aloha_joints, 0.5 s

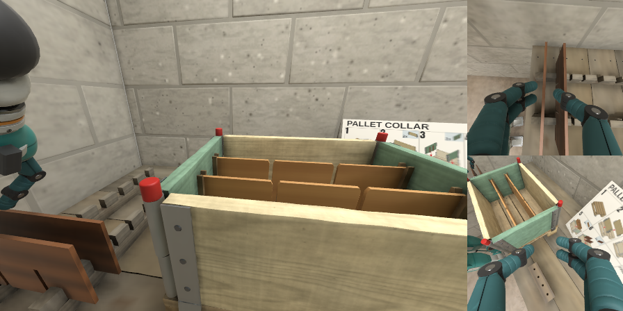R joints 44 120 -48 99 -23 58 -162, 407 -440 1099, 39 54 -74, 81 -58 0, 34, tips 0 -26 145, 12 25 147, -12 25 147. L joints 85 76 -87 128 -108 102 67, 360 357 932, 5 54 -84, 100 -10 0, 25, tips 0 21 146, 12 -20 147, -12 -21 147. Torso joints 481. Base. Head 3 20. Camera 201 5 1077, 94 5 -34, 5 -100 0
[1.484, 1.318, -1.513, 2.237, -1.881, 1.779, 1.161, 0.19, 0.000, 0.021, 0.146, 0.012, -0.020, 0.147, -0.012, -0.021, 0.147, 0.776, 2.093, -0.835, 1.729, -0.409, 1.018, -2.827, 0.27, 0.000, -0.026, 0.145, 0.012, 0.025, 0.147, -0.012, 0.025, 0.147, 0.481, 0.000, 0.000, 0.000, 0.051, 0.350]

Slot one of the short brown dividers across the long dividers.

[1.425, 1.295, -1.535, 2.225, -1.945, 1.735, 1.182, 0.10, 0.000, 0.015, 0.146, 0.012, -0.014, 0.147, -0.012, -0.015, 0.147, 0.776, 2.092, -0.835, 1.729, -0.410, 1.018, -2.826, 0.27, 0.000, -0.027, 0.146, 0.012, 0.025, 0.147, -0.012, 0.026, 0.147, 0.481, 0.000, 0.000, 0.000, 0.049, 0.350]
